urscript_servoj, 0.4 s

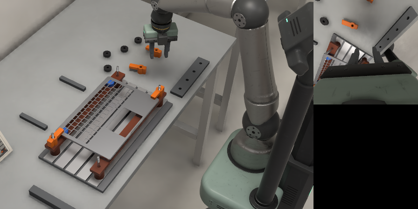R joints 2 12 -12 108 3 61 33, 473 -97 130, -1 1 -100, -75 -67 0, 40. Torso joints 448. Base. Camera -190 1128 1349, 32 -60 -73, -85 -52 5
servoj([0.0341, 0.2085, -0.2155, 1.8889, 0.0577, 1.0564, 0.5681])
rq_move(162)
set_torso([0.448])
set_base([0.000, 0.000, 0.0000])

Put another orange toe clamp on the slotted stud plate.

servoj([0.2501, 0.4286, -0.1545, 1.6203, 0.0709, 1.0968, -0.2100])
set_base([0.000, 0.000, -0.0001])
